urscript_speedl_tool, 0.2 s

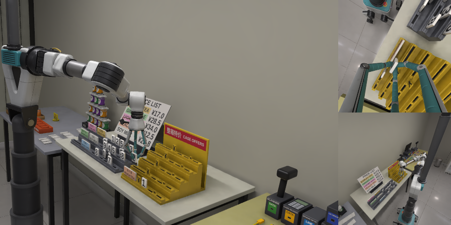R -133 629 1600, -1 100 0, 78 1 63, 4, tips 0 -11 199, 5 5 198, -5 5 198. Base. Camera 774, 1 24 97, 100 -6 0

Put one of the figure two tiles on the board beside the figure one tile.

speedl(in_tool([-0.237, 0.000, 0.005, 0.01, -0.01, 0.00]), a=5)
rq_move(255)
set_thumb([0.000, 0.000, 0.000])
set_index([0.000, 0.000, 0.000])
set_middle([0.000, 0.000, 0.000])
set_base([0.000, 0.000, 0.00])
